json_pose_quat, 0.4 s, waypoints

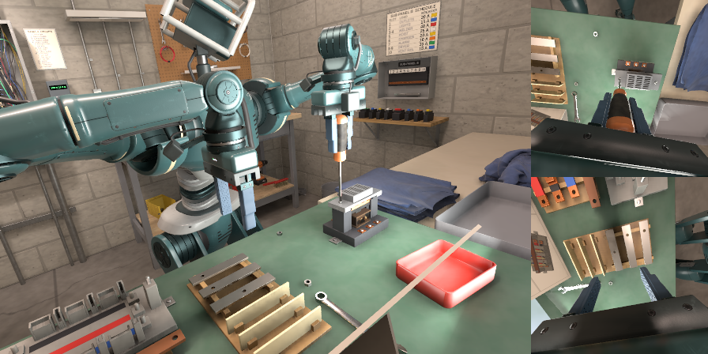R 308 -241 173, 0 0 -100, -95 32 0, 70. L 390 26 236, 1 0 -100, 43 90 0, 29. Base. Camera 643 -582 401, -58 75 -33, 81 58 -10
{"right": {"position": [0.308, -0.241, 0.173], "rotation": [0.001, -0.584, 0.812, -0.001], "gripper": 0.070}, "left": {"position": [0.390, 0.026, 0.236], "rotation": [0.003, 0.220, 0.975, -0.001], "gripper": 0.029}, "base": [0.000, 0.000, 0.000]}

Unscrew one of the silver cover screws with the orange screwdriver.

{"right": {"position": [0.309, -0.241, 0.172]}, "left": {"position": [0.391, 0.029, 0.230], "rotation": [-0.001, -0.235, 0.972, 0.000], "gripper": 0.000}}
